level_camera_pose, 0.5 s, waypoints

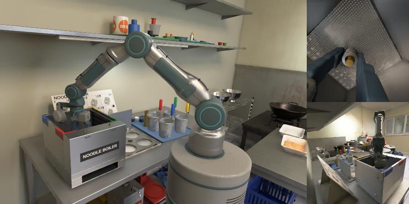R -350 481 941, 0 100 0, -99 0 15, 37. Base. Camera 602, 2 27 96, 100 -6 0
R412620485500600500401500515037 B500500500

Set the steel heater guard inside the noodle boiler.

R412621485500600500401500516054
